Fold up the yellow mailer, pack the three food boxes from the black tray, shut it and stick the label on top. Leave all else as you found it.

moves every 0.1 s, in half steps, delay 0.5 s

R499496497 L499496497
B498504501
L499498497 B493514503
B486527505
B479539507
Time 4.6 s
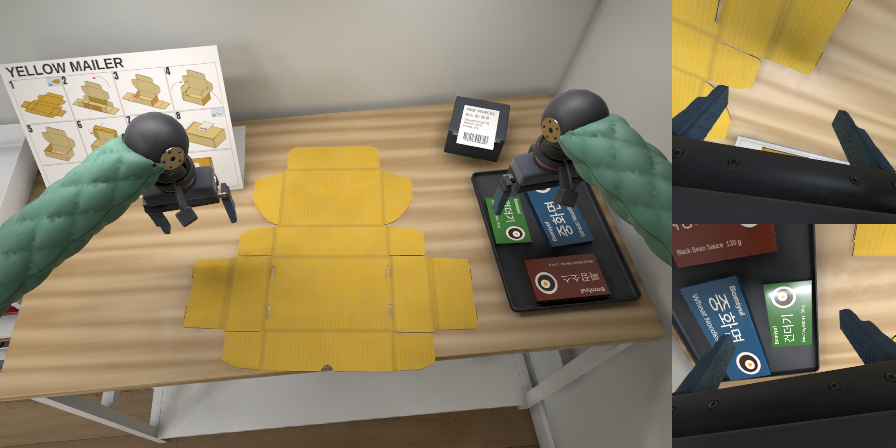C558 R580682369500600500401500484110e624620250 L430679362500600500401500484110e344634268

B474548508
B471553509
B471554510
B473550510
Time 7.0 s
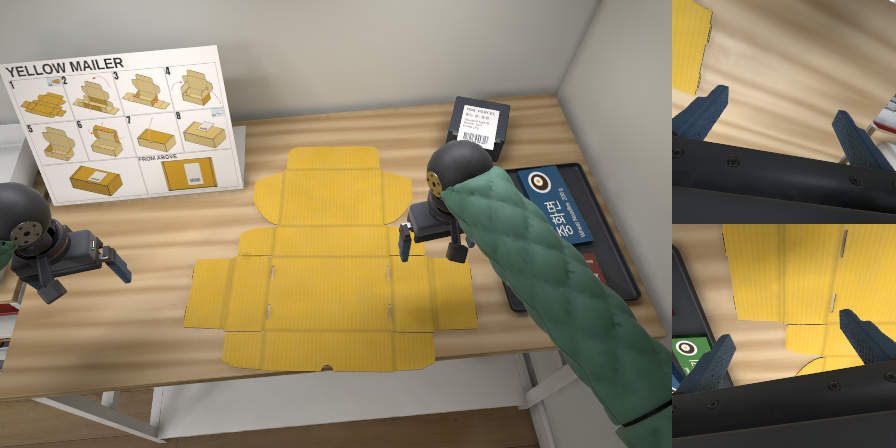C558 R536682347500600500402500480110e585620230 L389679333500600500402500480110e307634235

R505524532502514501480 L601520572502514501479e617462576
R505528521503512499500 L593532567503514499500
R501526513501510498491 L578542555503512499492
R500524506501508498500 L558542539503510499500
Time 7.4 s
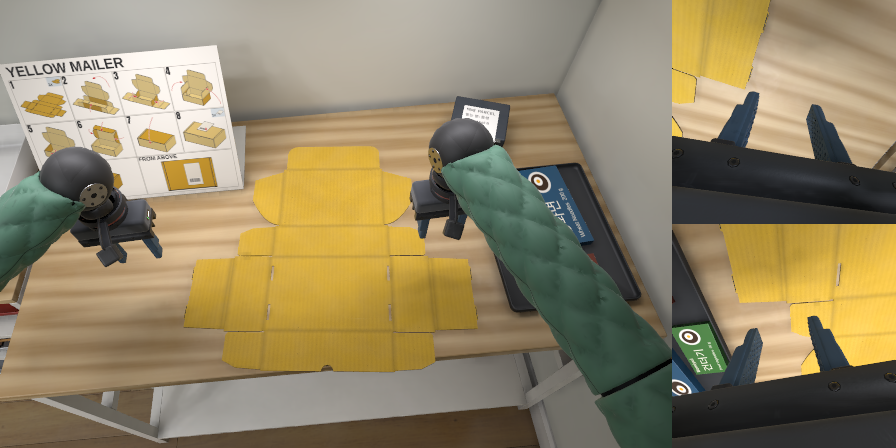C558 R538682357500600499401500489039e581622236 L408679348500600499401500489041e324632249

R499516504500506500500 L539534527503506499500
R497508501 L517522513
hold
L497498497
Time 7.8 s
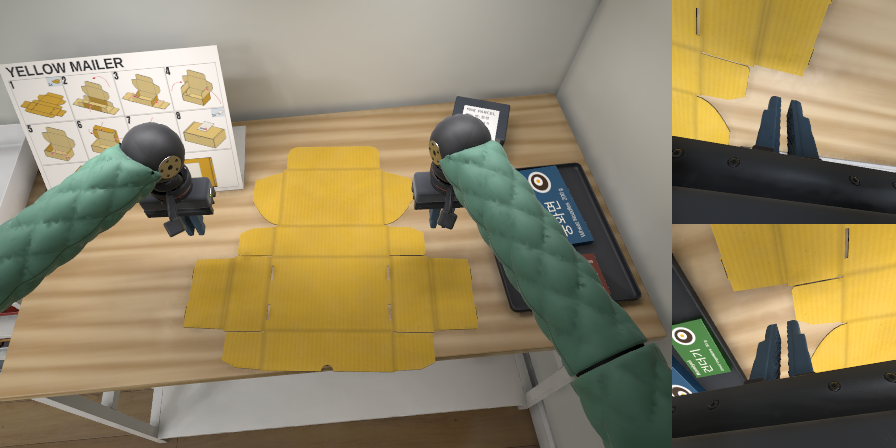C558 R539687363500600500400500498009e576625241 L427683361500600499400500497009e346626263

L499496497500502500500
hold
L501496498500500500500
hold
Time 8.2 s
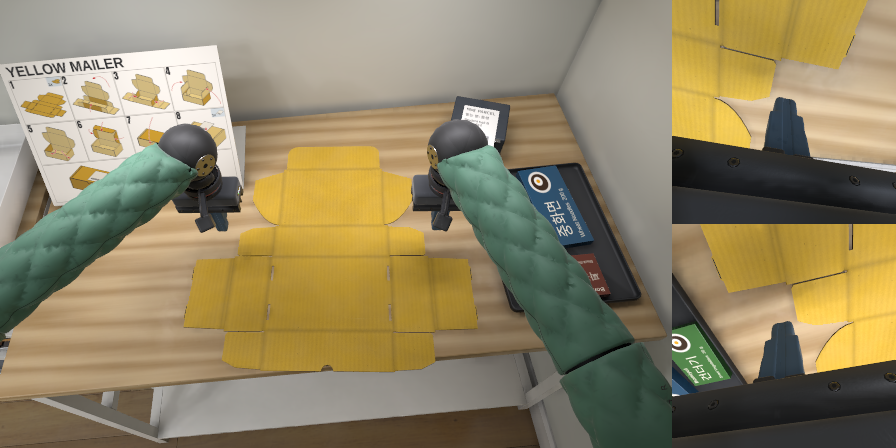C558 R539691365500600499400500502000e573627242 L436691367500600500400500502000e359624266

hold
R497494497 L497496497
R496492494 L496494494
L496494494
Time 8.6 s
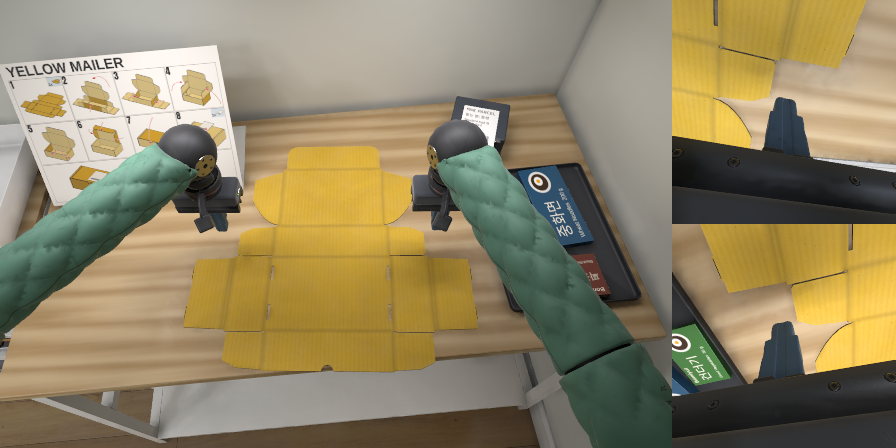C558 R539691364500600500400500502000e573627242 L436691367500600500400500503000e359624267

hold
hold
R499500497 L499500497
R499522497502502501500 L501522498
R496548499 L503548497
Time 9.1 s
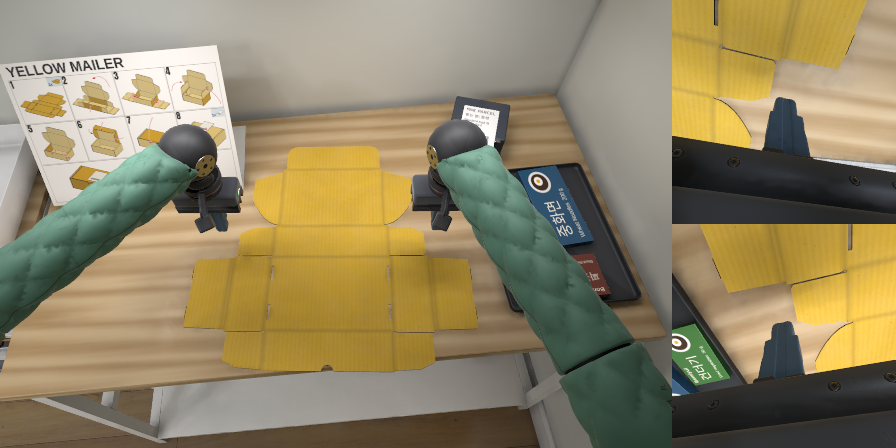C558 R539691364500600500400500502000e573627242 L436691367500600500400500503000e358624266

R496564499 L503564497
R496560499 L503560499
R497544497 L501544498
R499524497 L500524496
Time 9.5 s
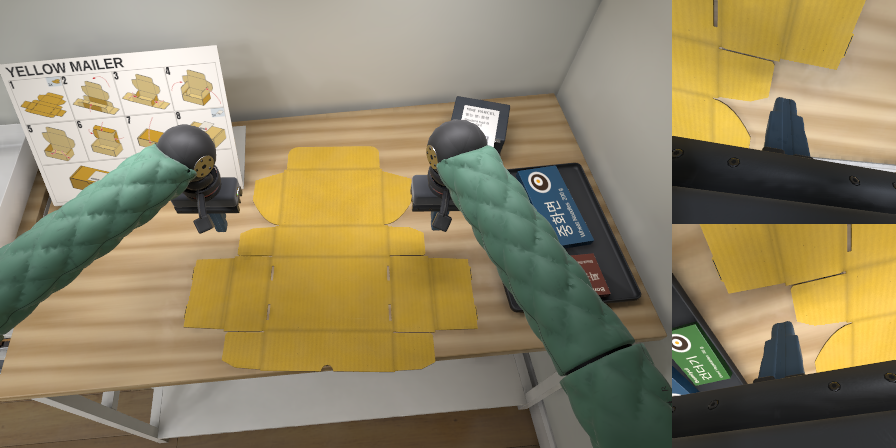C558 R539691364500600500400500502000e573627242 L436691367500600500400500503000e358624266

R501510498 L497512497
R499508497 L499508497
R499506497 L499506497
R499506497 L499506497
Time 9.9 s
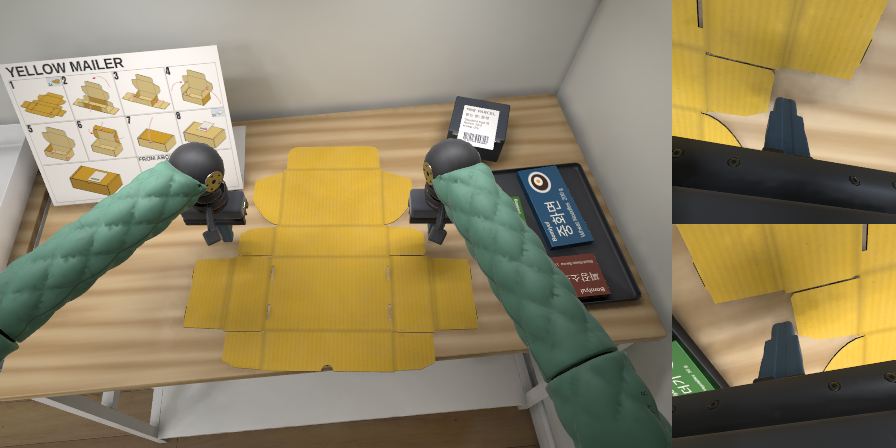C558 R538703364499600500400499503000e569631242 L437703367500600499400500502000e363626265

hold
R499502497 L499502497
hold
hold
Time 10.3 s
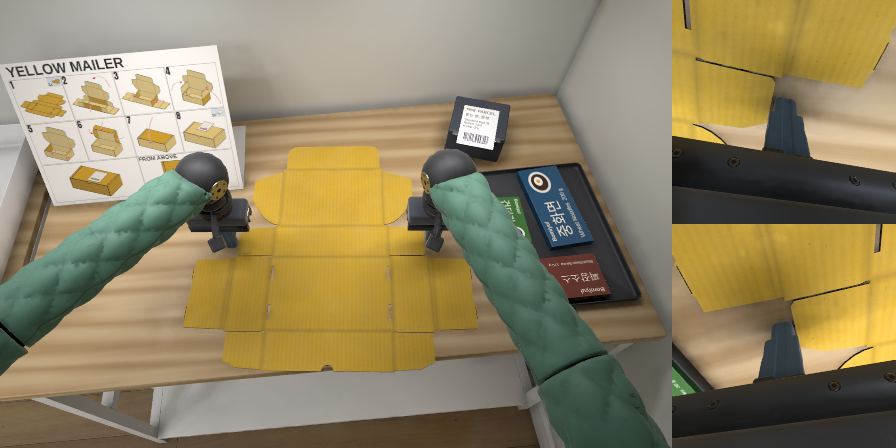C558 R538707364500600500400500503000e568632242 L437707367500600500400500502000e365627264

R490502498 L508502496
R481502499 L516502497
R477500500 L522500498e536484513
R484500498 L518500496e531484514
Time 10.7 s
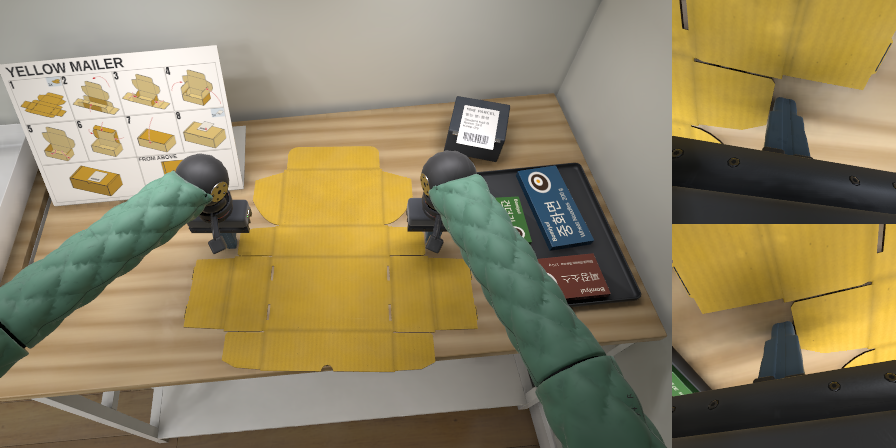C558 R538708364500600500400500503000e567632242 L437708367500600500400500502000e366627264

R484496498 L518496496
R484492498 L518492496
R484488498 L518488496
R484484496502500505500 L518484496501502492500
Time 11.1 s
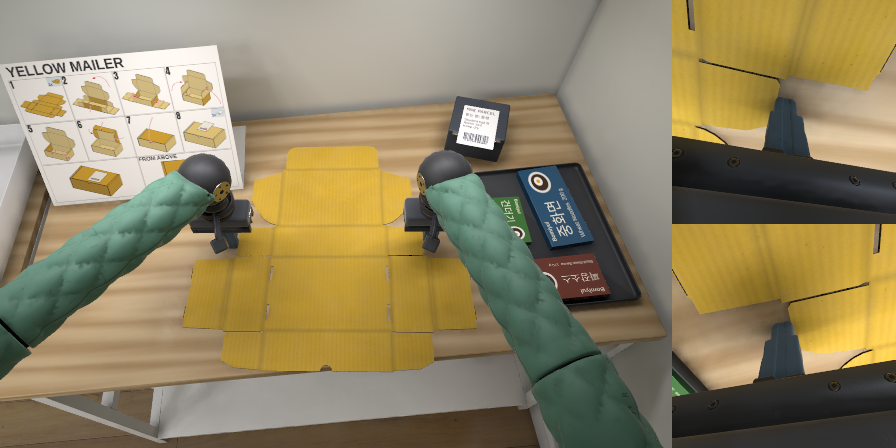C558 R537708365500600500400500503000e567633242 L438708367499600500400499502000e367626265

R482480496503500516500 L519476494500502483500
R478476496502500529500 L520472492500500472500
R475472497501498537500 L524470494499500461500
R474474497502498541500 L526472495501500458500
